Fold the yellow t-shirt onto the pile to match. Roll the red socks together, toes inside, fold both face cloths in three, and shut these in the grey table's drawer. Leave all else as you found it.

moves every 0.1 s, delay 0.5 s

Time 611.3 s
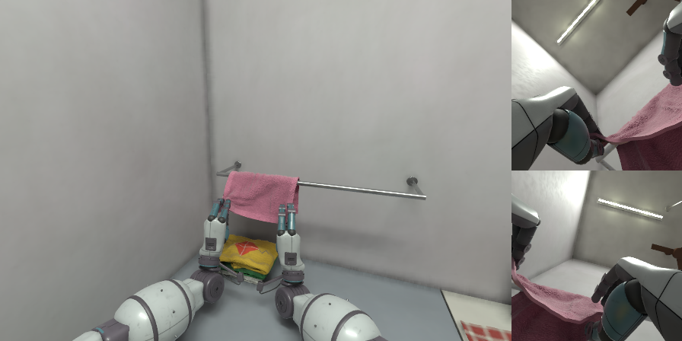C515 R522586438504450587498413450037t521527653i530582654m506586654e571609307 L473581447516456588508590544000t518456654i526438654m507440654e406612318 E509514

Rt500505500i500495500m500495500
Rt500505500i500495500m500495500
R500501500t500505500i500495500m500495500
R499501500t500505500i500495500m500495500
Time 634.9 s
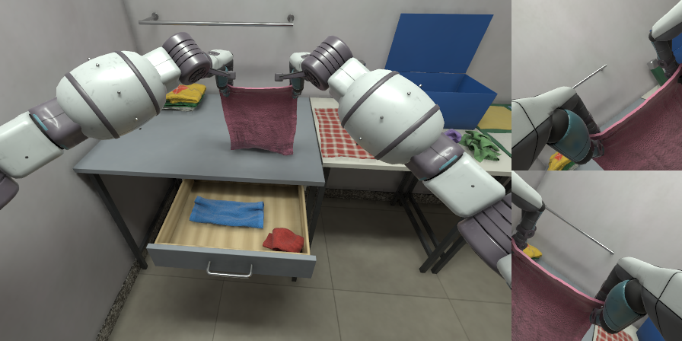C540 R528580439498588547496453588000t520548653i526564655m506562654e601586309 L476580444511588546481547414000t518457654i526439654m507440654e384568318 E505540

R499522486 L498522486e491509491
R499522486 L498523486e491510491
R498522485 L499522485
R499522484499500500500 L498522485
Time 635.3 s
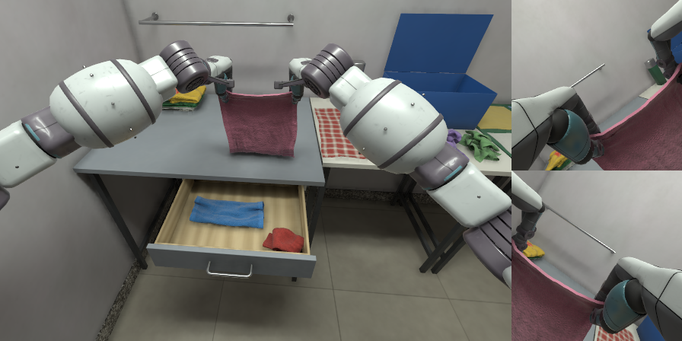C540 R527583434498588547496453588000t520548653i526564655m506562654e604589306 L475583438511588546480547414000t518457654i526439654m507440654e381571315 E505540

R499520484 L498519484499500500500
R499520483498500500500e508508489 L498520483
R499520483 L499519483498500501500
R499518483498499500500 L498520483
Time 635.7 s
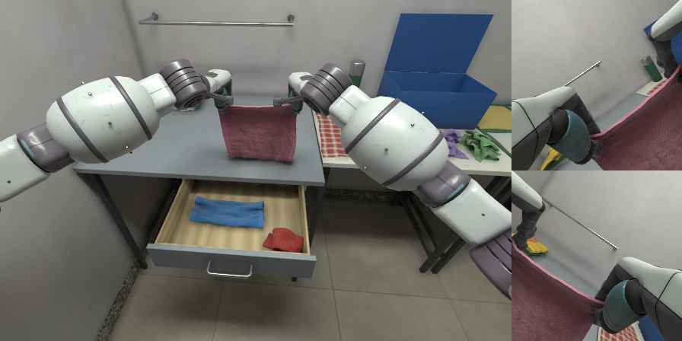C540 R527591429497588547496453588000t520548653i526564655m506562654e606595302 L475591433511588546480547414000t518457654i526439654m507440654e377574311 E505540

R498520483 L498519483
R498519484498500499500 L498519483498500500500
R498519484 L499517484e493504492
R499517484498500500500 L499518484498500500500
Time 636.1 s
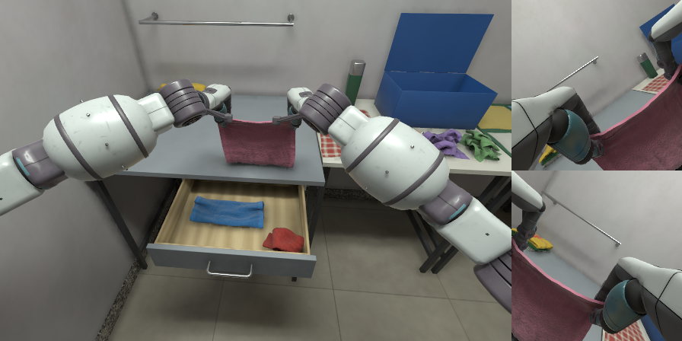C540 R526599422497589546496454589000t520548653i526564655m506562654e609600297 L474599426511589545480546414000t518457654i526439654m507440654e374579307 E505540

R499516484498500500500 L499517484
R499516484498500500500 L498516485498500501500
R499515485497500500500 L498515486497500501500
R499514487497500500500e505502494 L499514486497500501500
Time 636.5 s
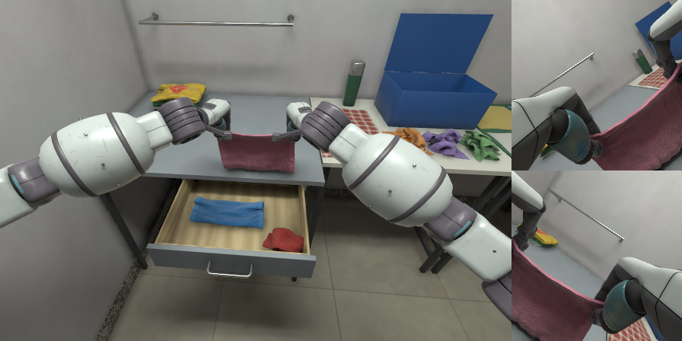C540 R525607415497590544495455589000t520548653i526564655m506562654e611604293 L474607420510589544480545413000t518457654i526439654m507440654e371582304 E505540

R499513488496500500500 L499513487497500501500
R499512488496500499500 L499512488496500501500
R499511488496500499500 L498511489496500501500
R499510489497500500500 L498510489497500501500
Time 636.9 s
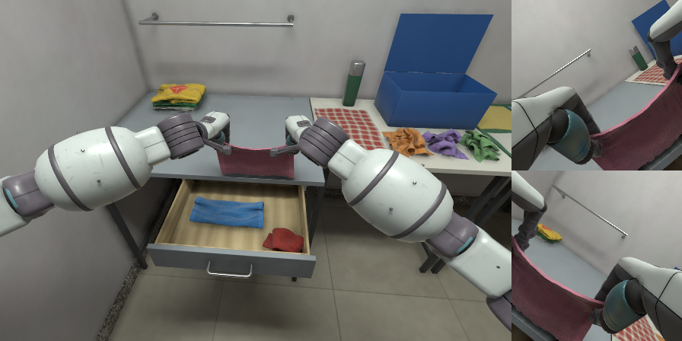C540 R525614409498590543495457590000t520548653i526564655m506562654e612608289 L473614413510590542480543412000t518457654i526439654m507440654e368585300 E505540

R499509490497500500500 L499509490497500501500
R500508491497500500500 L499508491
R500508491 L499508492498500500500e497498499
R500508492498500500500 L499508492498500500500
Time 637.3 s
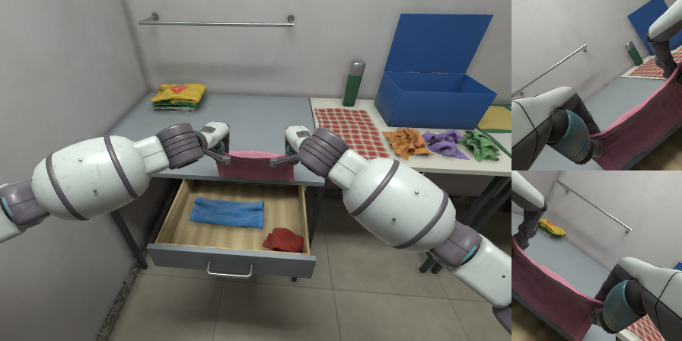C540 R524620403498592538495462592000t520548653i526564655m506562654e614609286 L473619408509592538479539410000t518457654i526439654m507440654e367586298 E505540

R499507492498500500500 L499506493497500501500
R499505494498500500500 L499506493
R500506493498500499500 L499506493498500501500
R500505494498500499500 L499506493
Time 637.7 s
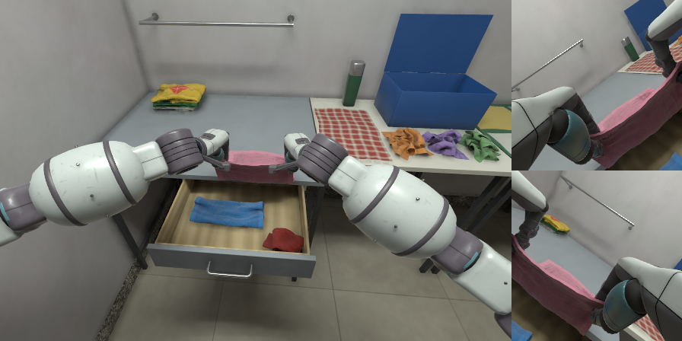C540 R524623399498594535495465594000t520548653i526564655m506562654e614610285 L472623404508594534479535409000t518457654i526439654m507440654e366587297 E505540

R500503496 L500503496499500500500
hold
hold
hold
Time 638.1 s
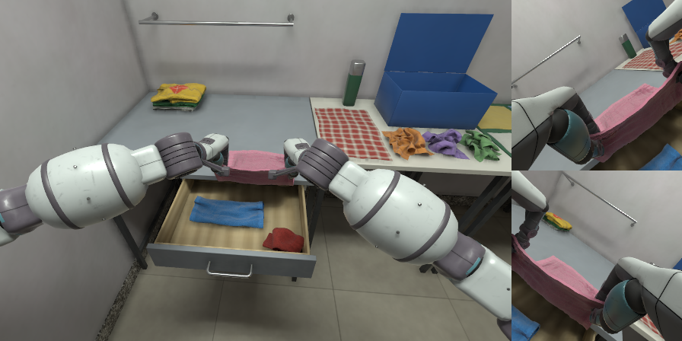C540 R524626396498594533495467594000t520548653i526564655m506562654e615612283 L472626400507595532479532408000t518457654i526439654m507440654e365586296 E505540

R501500502 L500500503
R501500504499500500500 L500500505
R501501506e499495504 L500500506
R500501507 L500500507
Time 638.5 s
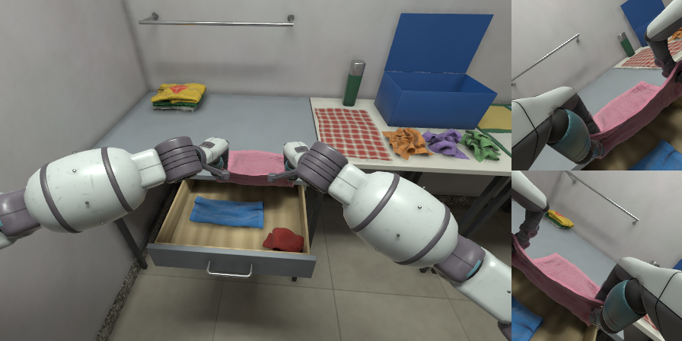C540 R524627394498595531495469595000t520548653i526564655m506562654e615612283 L472627398507595530479531407000t518457654i526439654m507440654e365586295 E505540

R501500508 L500501508499500501500
R501501509 L501502509
R501502510 L502502510
R501503510499500500500 L501502511
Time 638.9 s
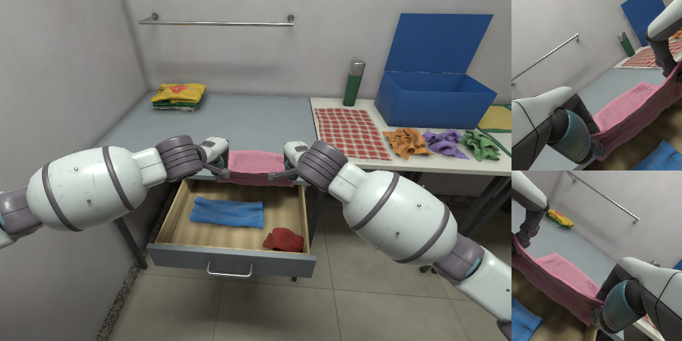C540 R524627395498595530495470595000t520548653i526564655m506562654e615612283 L472627400507595530479531407000t518457654i526439654m507440654e365586296 E505540

R501503511 L500503512
R501503512 L500503512499500500500
R501505512499500500500 L501504513
R502505513 L502505513499500500500
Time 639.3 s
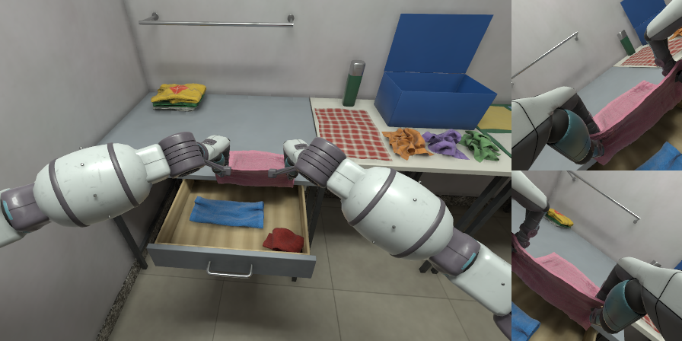C540 R524628399498595530495470595000t520548653i526564655m506562654e614611285 L472628403507595529478530407000t518457654i526439654m507440654e367587298 E505540

R502506513499500500500 L501507513499500500500
R501508513499500500500 L501508513499500501500e507498507
R501509511498500500500 L501509512499500501500
R501509510 L501509511498500501500
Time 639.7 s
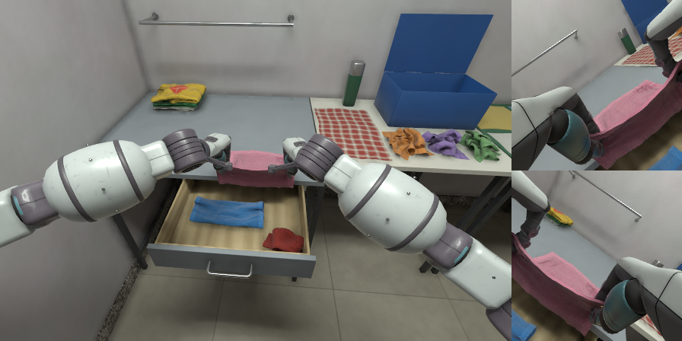C540 R524629403498596529495471595000t520548653i526564655m506562654e612611287 L473629408507596529479529407000t518457654i526439654m507440654e369587300 E505540

R502509509499500500500e498498504 L500509509
R501509508 L500508509
R501508506 L500508507
R500507505 L500506506
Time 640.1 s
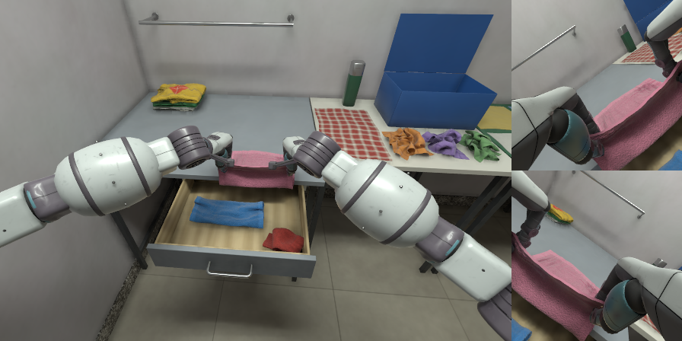C540 R525633409498596527495473596000t520548653i526564655m506562654e609610289 L473633414506596527478528406000t518457654i526439654m507440654e373587303 E505540

R501507504 L500506504
R501506503 L500506504
R500506502 L500505504
R500505502 L500504504
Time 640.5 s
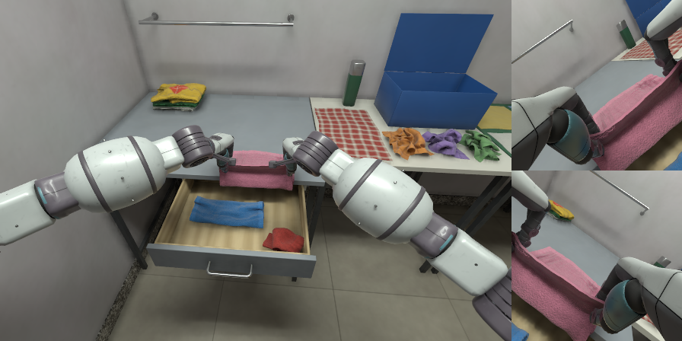C540 R525636412498597526495474596000t520548653i526564655m506562654e608610290 L473636417506597525478526406000t518457654i526439654m507440654e375588304 E505540

hold
hold
hold
hold
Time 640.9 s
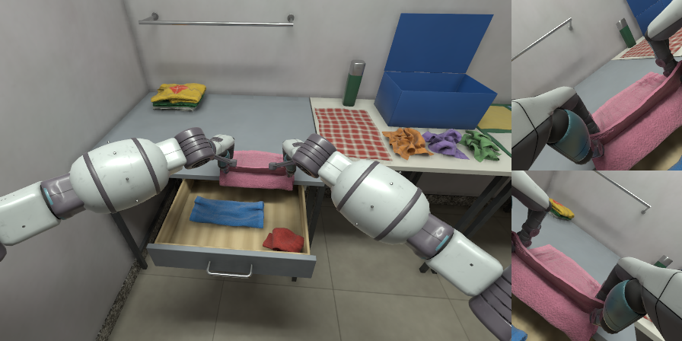C540 R525638413498597526495474596000t520548653i526564655m506562654e607610290 L474638419506597525478526406000t518457654i526439654m507440654e377589305 E505540

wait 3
R500500500501500500500t504522492i503482493m500495497 Lt505474491i503515494m500506497
R500500500502500500500t503507496i503496498m500507499 L500500499501500499500t504489496i503501499m499493500
R500500499502500500500t502486500i503518501m500523502 L500500499502500499500t502510499i502479502m499476501
R500500499502500500500t500476500i501526500m500528501 L500501499503500499500t501520499i499472501m499470500
R500500500503500500500t501474501i501526500m500522501 L500500499503500500500t501525500i499473500m500476500
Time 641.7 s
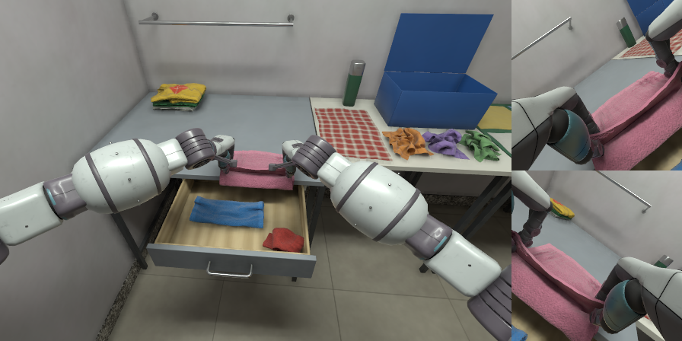C540 R525639414498597526495474596000t520548653i526564655m506562654e607611290 L474639419506596526478526406000t518457654i526439654m507440654e377589305 E505540

R500500500503500500500t500484500i500517499m500512499 L500501499503500500500t500515500i500482499m500487500
R500500499503500500500t500495500i500507499 L500499500503500499500t500505500i500493499
R500499499503500500500 L500500500503500499500
R499500500 L500499501m500499500
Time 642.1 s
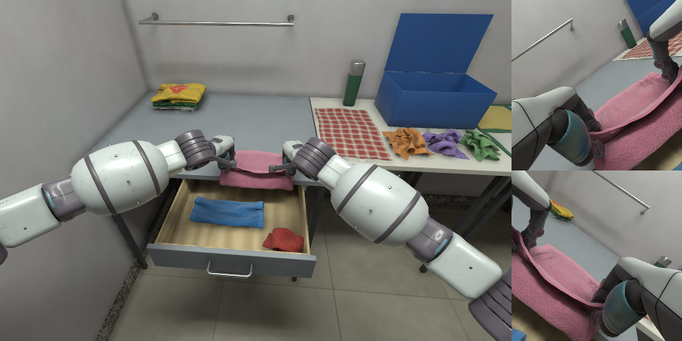C540 R525639413498596528495472596011t521543652i529572655m506576655e607612290 L474639419507596527478528406010t521458653i530430655m506426655e377590305 E505540

R500499502502500500500i500499500 L500499501502500500500
R500499503503500500500 L500499502503500499500
R500498503503500500500 L500499502503500499500
R500497502503500500500 L501498502503500499500
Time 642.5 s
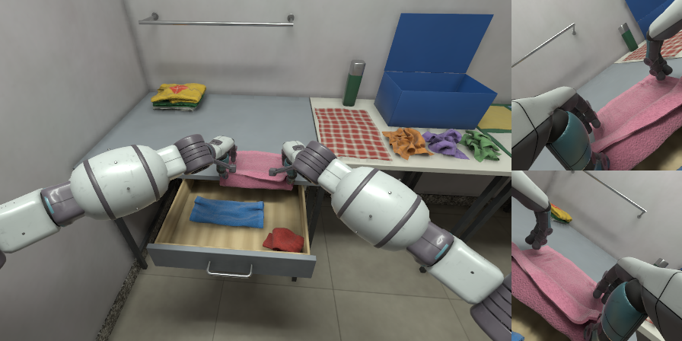C540 R525639413498595533495467594051t521522653i530594655m506593654e608613288 L474638419507595532479533408050t521478653i530407655m506407655e376592303 E505540

R500497503503500500500 L501496503
R500498502503500500500 L501498502502500500500
R500497503503500500500 L501497503503500500500
R500496502 L501497502503500499500e499500499
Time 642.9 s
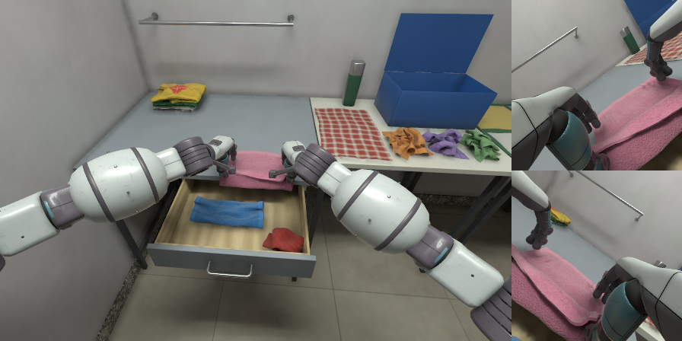C540 R525639414498594535495465593050t521522653i530593654m506593654e607614287 L474638420508593535479536409050t521478653i530407655m506407655e376593302 E505540

R500496502502500501500 L500496502503500499500
R499495502503500501500 L500495502503500499500
R500496502503500500500 L501496502
R499496503503500500500 L501495502502500500500
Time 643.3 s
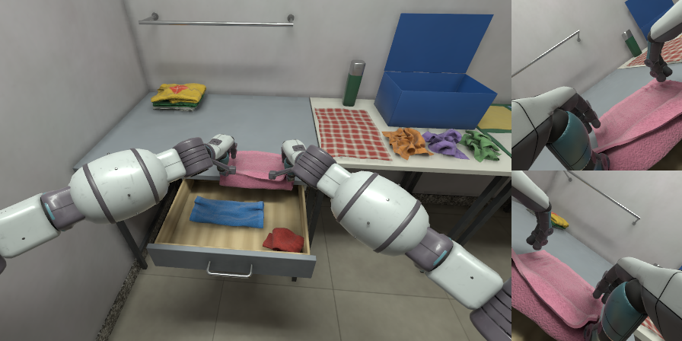C540 R525637415498592539495461592050t521522653i530593654m506593654e607614287 L474637421509592537479538410050t521478653i530407655m506407655e376593302 E505540

R500496503503500500500 L501495502503500499500
R500496502503500500500e502498500 L500495502503500499500
R500494501503500500500 L500495502503500499500
R500494501 L500494501503500500500
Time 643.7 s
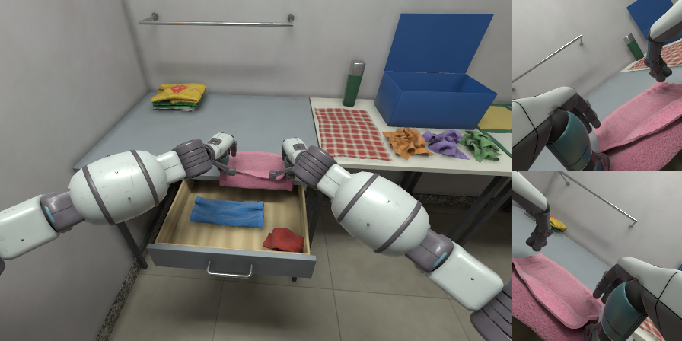C540 R525636416497591542495458591050t521522653i530593654m506593654e607615286 L474635422510591541480542412050t521477653i530407655m506407655e376594301 E505540

R500495500502500500500 L501496500503500500500
R500494500503500500500 L500494500
R499495499503500500500 L500495500502500499500
R500494499503500500500 L499494500503500499500
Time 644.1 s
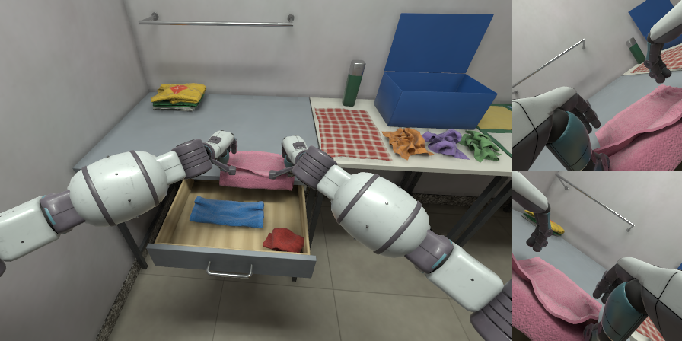C540 R525634417498589546495454589050t521522653i530593654m506593654e607615286 L474633423510589544480546413050t521477653i530407655m506407655e376595301 E505540

R500495499503500500500 L500495499503500499500
R500494500503500500500 L500494499503500499500
R500495500 L500494499
R500496500501500500500 L500497499501500500500
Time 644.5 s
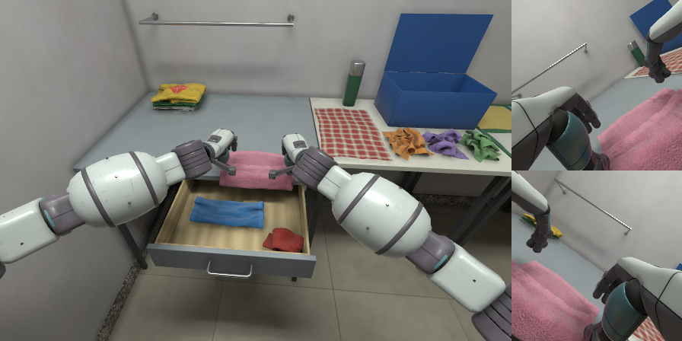C540 R525631418497587549495451587050t521522653i530593654m506593654e608615286 L475631423511588547480548415050t521477653i530407655m506407655e376595300 E505540

L500498500501500500500
hold
hold
R500500497501500500500t500499500i500502500m500502500 L499500497501500500500t500501500i500498500m500499500
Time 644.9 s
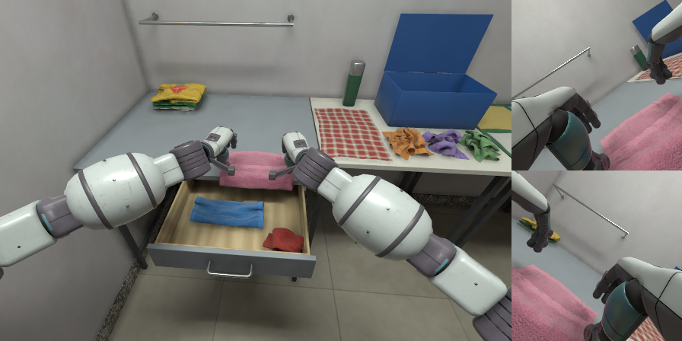C540 R525629418497585552495448585050t521522653i530593654m506593654e608616285 L474629423512585551481552417050t521477653i530407655m506407655e375596299 E505540

R500500494502500500500t500495500i500506500m500505500 L498501494t500505500i500495500m500495500
R500501491503500500500t500494500i500506500m500506500 L497501492502500499500t500506500i500494500m500494500
R500501491 L497500492502500499500e494502493
R500503491502500501500 L497502491502500500500e493502492
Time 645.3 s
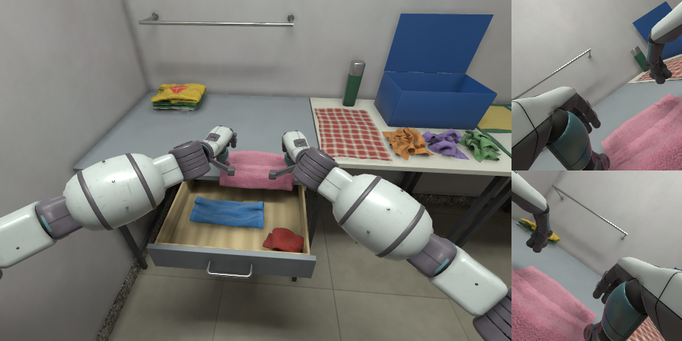C540 R525629418497585553495447585050t521522653i530593654m506593654e608616285 L474628423512585552481553417050t521477653i530407655m506407655e375597299 E505540

R499502491503500501500 L497502490503500500500e493503492
R499504489504500500500 L496504489503500499500
R498505488504500500500 L496504488503500499500
R499505487504500500500 L496505487504500499500
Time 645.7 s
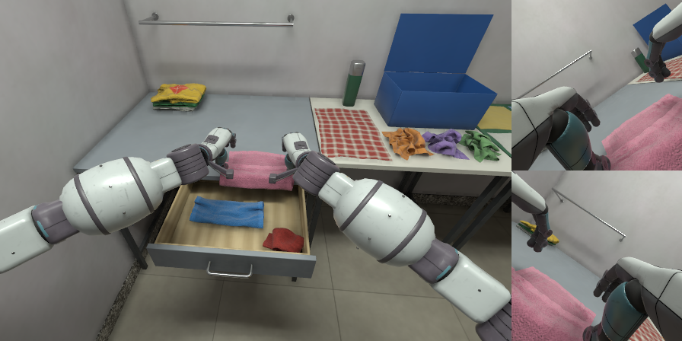C540 R525629415497584555495445583060t521518653i530598654m506598655e609617283 L474628421512584553481555418059t521482653i530402655m506402655e373598297 E505540

R499507486504500500500 L496507486504500499500
R499508486505500500500e504509485 L496509486504500499500
R498509486505500500500e503510484 L496509486505500499500
R499510487505500500500 L498510486505500499500
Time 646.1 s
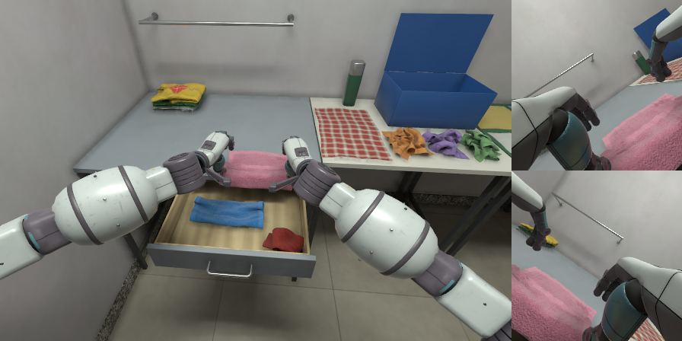C540 R525630411497581558496442581062t521517653i530599654m506599655e610620279 L472629417513582556482558420062t521483653i530401655m506401655e370599293 E505540

R499512486505500500500 L499512486505500499500
R499514487505500500500 L499513486505500499500
R499516488505500500500 L499516486505500499500
R499516491505500501500 L499516488505500499500e501515484
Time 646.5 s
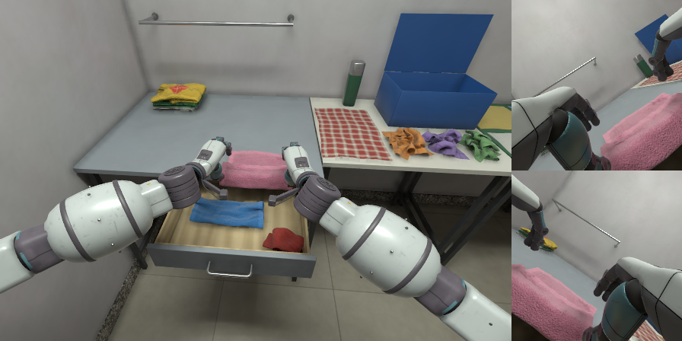C540 R524632406497577563496437577062t521517653i530599654m506599655e611624273 L471631412514578561483562424062t521483653i530401655m506401655e368603288 E505540

R499516494505500500500 L500517492505500499500e502515486
R500516499504500500500 L500516497504500499500
R500516502503500500500 L501516501503500499500
R500513505 L500514504503500499500
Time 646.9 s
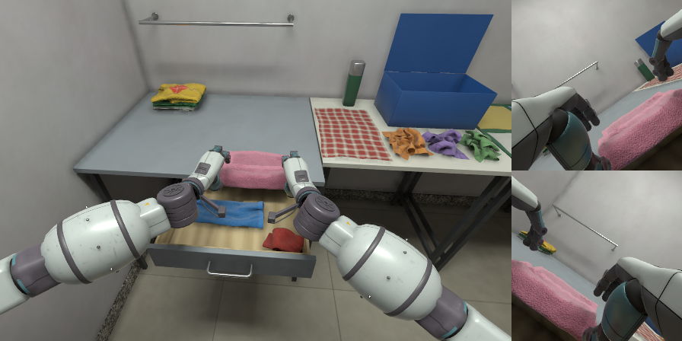C540 R524637401496573568496432573062t521517653i530599654m506599655e611630266 L470636406515574566483568428062t521483653i530401655m506401655e367609281 E505540

R500513505502500500500e495504498 L501514504
R500510505 L501511504
R501509504 L500508505501500500500
R500508503 L500508504
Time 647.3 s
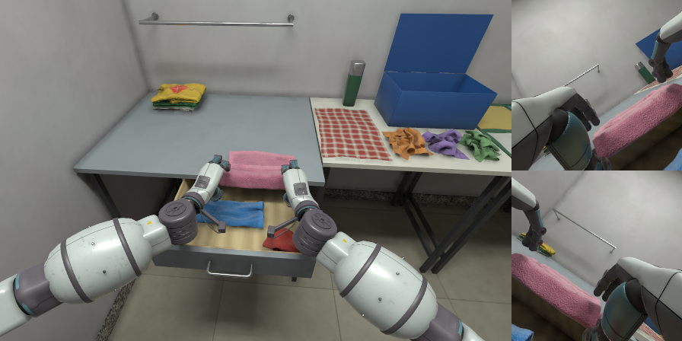C540 R524643399496569573496427569062t521517653i530599654m506599655e609635260 L470642404516569570484572433062t521483653i530401655m506401655e368615275 E505540

R500507503 L500508503
R500506503 L500507503
R500505503 L501506503
hold
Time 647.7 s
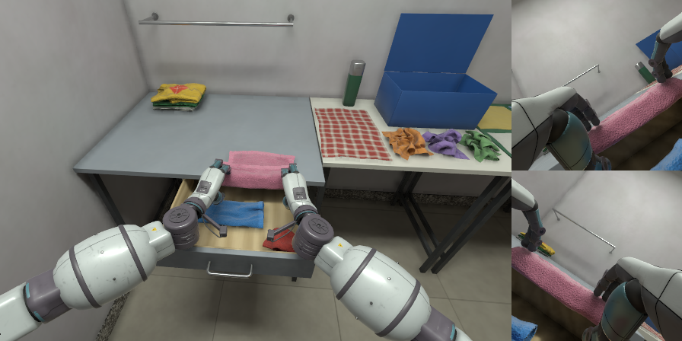C540 R524647401496567574496426567062t521517653i530599654m506599655e607637259 L470647405517567572485574434062t521483653i530401655m506401655e371619273 E505540

R500503501
Rm500499500
hold
hold
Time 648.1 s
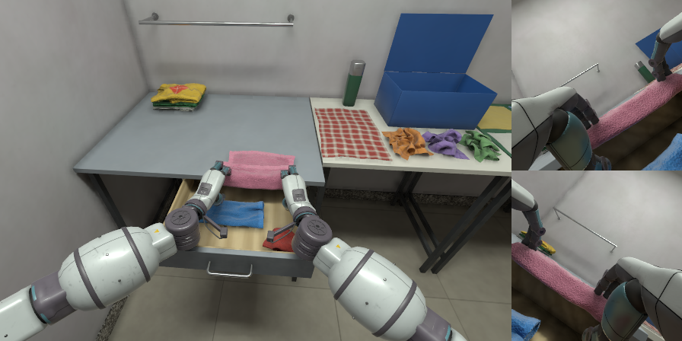C540 R524650402496567574496426567062t521517653i530599654m506600654e605638258 L470650407517567572485574435062t521483653i530401655m506401655e372621273 E505540

Li501500500
Rm500498500
Li501501500
Li500501500m501501499
R500501501t500504500i500497500m500496500 L500501501500500500500t500496500i500504500m500504500
R500501502501500500500t500505500i500495500m500495500 L500500502501500500500t500495500i499505500m500505500
R500500502502500500500t500505500m500495500 L500500502502500499500t500495500i500505500
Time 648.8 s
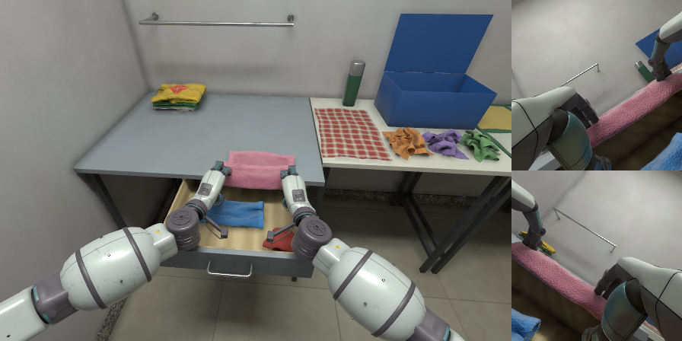C540 R524650403496566575496425566063t521516653i530599654m506600654e605638258 L470650407517567572485574435063t521484653i530400655m506400655e373622273 E505540

R500501502502500500500t500504500i500495500m500495500 L501500502502500499500t500496500i500505500m500505500
R501501502502500500500t500504500i500495500m500495500 L501500502503500499500t500496500i500505500m500505500
R500501502502500500500t500504500i500495500m500495500 L501499503t500496500i500505500m500505500
R500501502502500500500t500504500i500495500m500495500 L501500502502500500500t500496500i500505500m500506500e503502500
R500500502502500501500t500504500i500495500m500494500 L501499502503500500500t500496500i500506500m500506500e502502500
R500500502503500501500t500504500i500495500m500494500 L501500502503500499500t500496500i500506500m500506500
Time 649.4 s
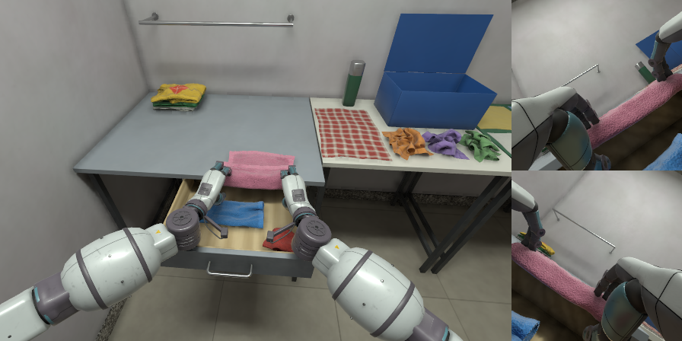C540 R524650403496565576496424565056t521520653i530596655m506597655e604639258 L470650408517566573485575436055t521480653i530404655m506404655e374623273 E505540

R500501502503500500500t500504500i500495500m500494500 L500500502502500499500t500496500i500506500m500506500
R500500502t500504500i500494500m500494499 L500499502502500499500t500496500i500506500m500506500
R500500502502500500500t500504500i500494500m500493499 L500500502503500499500t500496500i500507500m500507500
R500500502t500504500i500494500 L501500502t500495500i500507500m500507499
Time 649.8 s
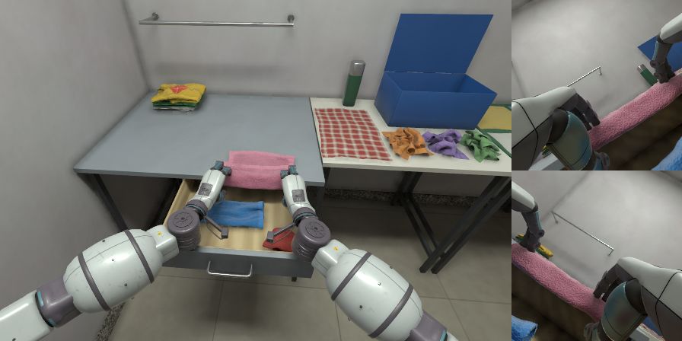C540 R524649404496563578496422563048t522525653i530592655m506593655e603640257 L471649409517563576486578439046t522475653i530408655m506408655e375624272 E505540

R500500502501500500500t500505500i500494500m500494500 L501499502t500495500i500508499m500507499
R500500502t499505500i500493500m500494500 Lt500495500i500509499m500508499
R500500502500500500500t499505500i500493500m500494500 L500499502t500495500i500508499m500507499
R500500501t500505499i500492499m500494499 L500499501t499495499m500507499
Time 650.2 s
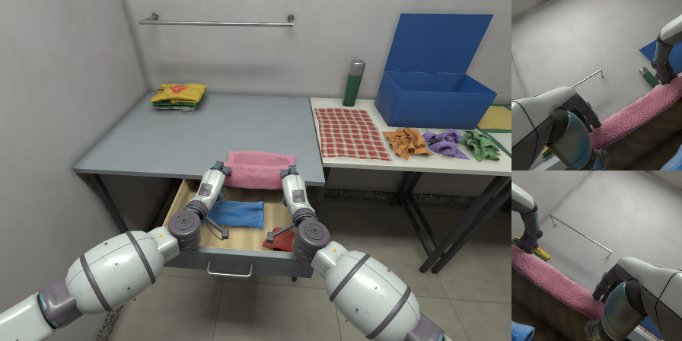C540 R524648405496560580497420559038t522529653i530587655m506588655e601641256 L471648409518560578487580442036t522471653i530414655m506414655e376626271 E505540

R500500501t500505500i500492499m500493499 L500499502t499495500i500507499m500501499
R500500501t500505500i500492499m500494499 L501500502t500496500i500506500
R500500502m500494499 L501499502t500496500i500506499
R500500502t500505500i500493500m500494500 Lt500495500i500507500
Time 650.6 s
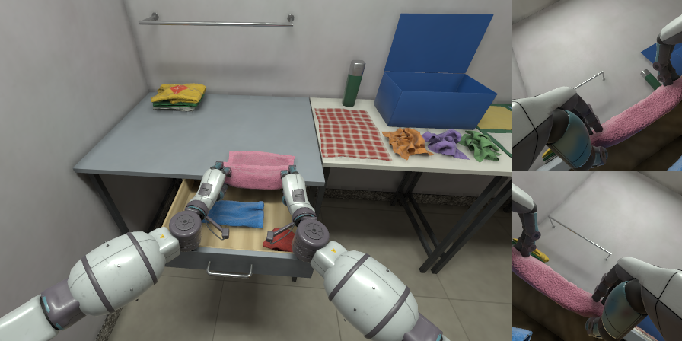C540 R524647406496558581497419558027t522534654i530581655m506582655e600642256 L471647410518558579487581443024t522465653i530421655m506420655e377627271 E505540

R500500502t500505500i500493500m500495500 L501499502t500495500i500507499
R500500501t500506500i500493500m500494500 L501498502t500495500i500507499
R501500502t500507499i500497498m500493499 Lt500494500i500502499
R501500502t500503499i500498498m500493499e503496503 L500499502t500497499i499503499
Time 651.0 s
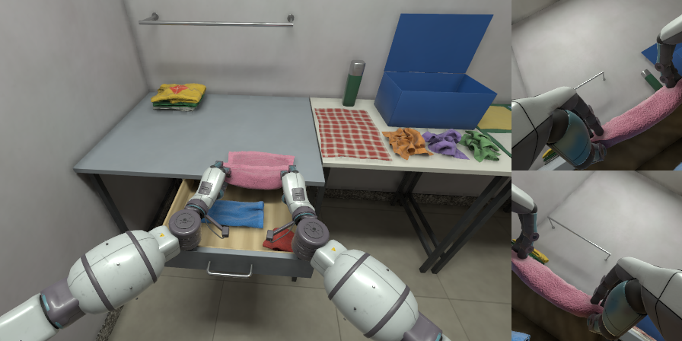C540 R524646406496558582497418558015t521540653i530575655m505577655e600642257 L471646410518558579487581443015t521460653i530426655m506423654e377627271 E505540

R501500502m501493499 L500498503t501488496i499509497m500504499
R500500501t500507498i500495499m501497499 Lt502480493i499515495m500507498
R500501501t501517495i500489497m501496497 L500499503t503475490i499518493m501508497
R500501501t502525492i499484495m500493496
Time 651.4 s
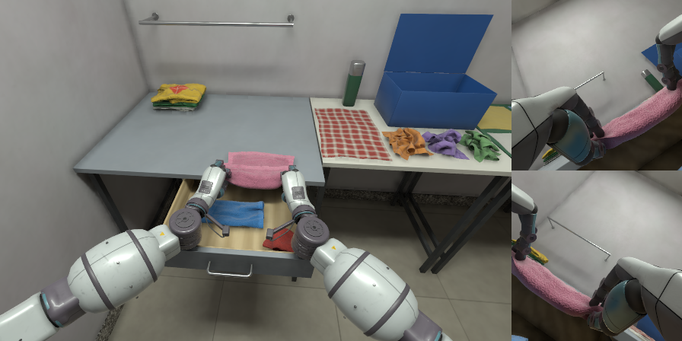C540 R523645406496558581497418558009t521542654i530570656m505572655e600641257 L471645411518558579487581443010t521457654i530431655m506423654e377626272 E505540

Rt502526490i499484493m500492495 L500500501i499518493
Rt502526490i499484493
Rm501492496
hold
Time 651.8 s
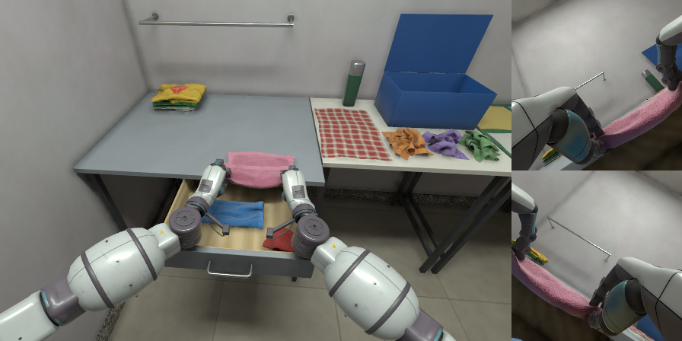C540 R524645407496558581497418558005t521543654i530569655m506568656e601640258 L471644411518558579487581443005t521455653i530433655m506426654e377626272 E505540

Lt502475491
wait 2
R500497501499500500500 L500497501499500501500m500503500
R500493502498500500500 L500494501498500501500
R501490502497500500500 L500491502497500501500
R501491501496500500500 L500491501497500501500t502475491i499519493m500502499
R500489500496500500500 L500488501497500501500
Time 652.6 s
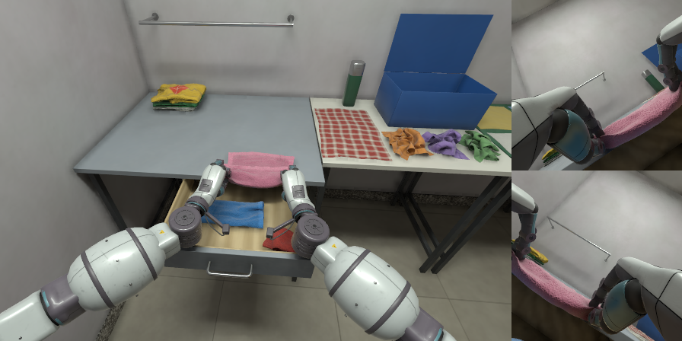C540 R524645407496558581497419558001t522546653i530567655m506568654e601640258 L471644411519558579487581443002t522454653i530433655m507429652e377626272 E505540

R500488500496500500500 L500489500496500500500t502474490
R500488500496500500500 L499489501495500501500i498519492m500503499
R501488501496500499500 L499488501495500501500i497519492e491482512
R500486501495500499500 L499487501495500501500e491481513
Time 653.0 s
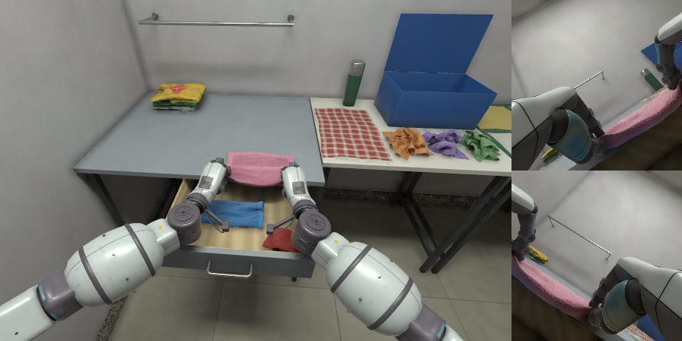C540 R524642407496561579497420560001t522546653i530567655m506568654e602639260 L471642411518561577486579441002t522454653i530433655m507431653e375624273 E505540

R500486501494500500500 L500487501495500501500e492481513
R500484501494500500500 L500485501494500502500
R501486500493500500500e510482515 L500484500493500502500
R500484500493500500500 L500484500493500502500
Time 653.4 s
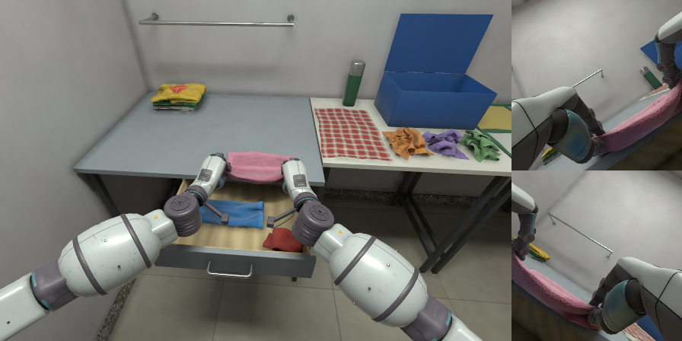C540 R524637407496565576497424565001t522546654i530567655m506567654e606634264 L471637411517565574485576436001t521454654i532434656m506431652e372617278 E505540

R501484500492500499500 L500484500493500502500
R500484500492500499500 L500484501492500502500
R500483501492500500500 L500483501492500502500
R500484500491500500500 L500483500491500502500
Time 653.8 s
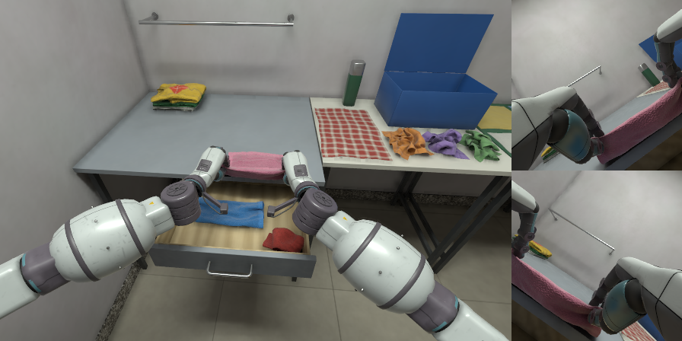C540 R524632407496570571496429570001t522546654i530567655m506567654e608630268 L471632411516570569484571431001t519454653i529433656m506431653e369611282 E505540

R500483499491500500500e505480517 L500483499491500502500
R500481499491500499500 L499481499491500502500
R499481499491500499500 L499481499492500502500
R499481498491500500500 L499482498492500502500e497477512
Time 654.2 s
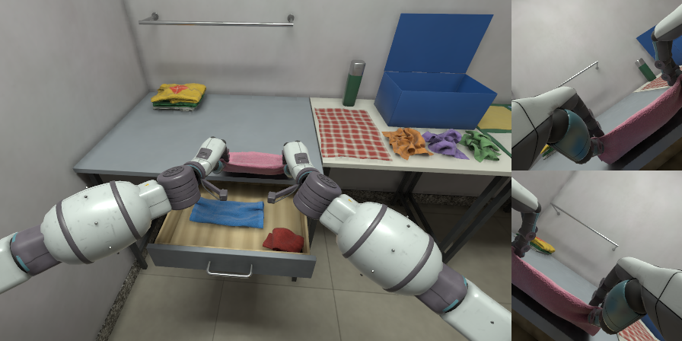C540 R524626406497577563496437577001t522546654i530567654m506567654e611624274 L471626411514577562483563425001t519454653i529433656m506431653e367603287 E505540

R499482497491500500500 L499482497491500501500
R499482497492500499500 L498481497492500502500
R498483496492500499500 L498483496492500502500
R498484496492500500500 L498484496492500502500
